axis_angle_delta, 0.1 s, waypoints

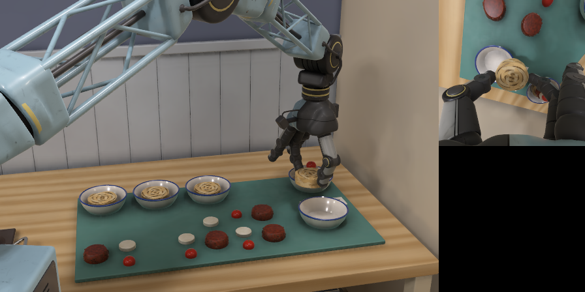R 812 -476 106, 1 1 -100, 82 57 1, 62, tips 0 -44 176, 30 109 169, 0 41 178, -30 115 165. Base. Camera -419 -373 665, 92 8 -38, 8 -100 -1

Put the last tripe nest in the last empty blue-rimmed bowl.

position: -3.2 -3.3 -1.0; rotation: -0.12 0.95 0.29 0.6; gripper: 4.7; thumb: 0.0 0.4 -0.1; index: 0.0 0.5 -0.4; middle: 0.0 -0.4 -0.1; ring: 0.0 -0.1 0.1
base: 0.0 0.0 -0.1
